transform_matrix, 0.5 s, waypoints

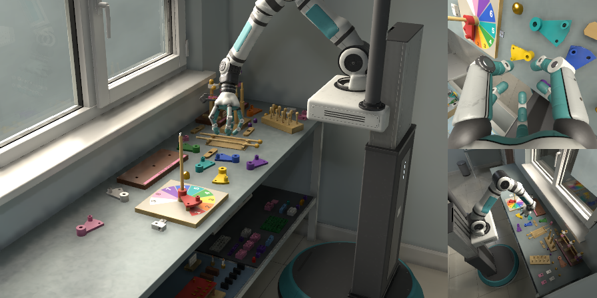R 503 192 890, -16 50 -85, -58 -75 -33, 59, tips 0 -38 147, 36 -12 147, 22 30 147, -22 30 147, -36 -11 147. Base. Camera -556 2267 1865, 42 -81 -41, -89 -46 0
matrix: 0.800 -0.579 -0.157 0.503 -0.443 -0.747 0.496 0.192 -0.405 -0.327 -0.854 0.890; gripper: 0.059; thumb: 0.000 -0.038 0.147; index: 0.036 -0.012 0.147; middle: 0.022 0.030 0.147; ring: -0.022 0.030 0.147; little: -0.036 -0.011 0.147
base: 0.000 0.000 0.000

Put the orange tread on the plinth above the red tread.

matrix: 0.973 -0.200 -0.120 0.504 -0.145 -0.922 0.358 -0.005 -0.182 -0.331 -0.926 0.907; thumb: 0.000 -0.037 0.147; middle: 0.021 0.030 0.147; ring: -0.022 0.031 0.147
